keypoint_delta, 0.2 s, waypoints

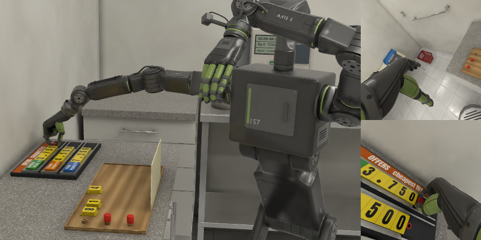R -476 637 1888, 0 100 -2, -100 0 9, 4, tips 15 33 124, 16 60 125, 7 45 64, -10 43 57, -22 41 52. L 95 268 1222, 0 100 0, 56 0 83, 96, tips 15 12 123, 21 -106 124, 4 -106 125, -13 -107 122, -28 -104 102. Base. Camera 671, 1 27 96, 100 -3 0

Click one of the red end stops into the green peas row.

R502507499496500501504500501t505538480i508463479m500500499r500500499l500500500 L501500500 B500500500
